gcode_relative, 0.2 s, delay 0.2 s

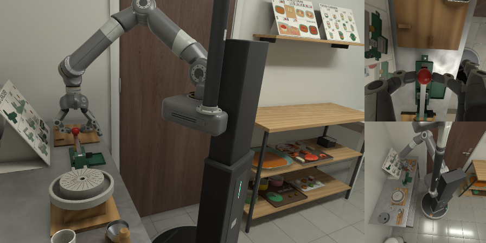R 492 332 87, 0 0 -100, -45 -89 0, 31, tips 0 -30 158, 30 96 176, 0 24 161, -30 95 176. Base. Camera -484 912 529, 55 -77 -32, -80 -60 8

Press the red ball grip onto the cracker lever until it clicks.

G91 G1 X2.1 Y-1.7 Z14.1 A0.0 B0.0 C1.2 S61.9
M100 (thumb) 0.0 -9.7 11.9
M100 (index) 0.0 13.9 -8.4
M100 (middle) 0.0 15.5 14.5
M100 (ring) 0.0 15.2 -8.8
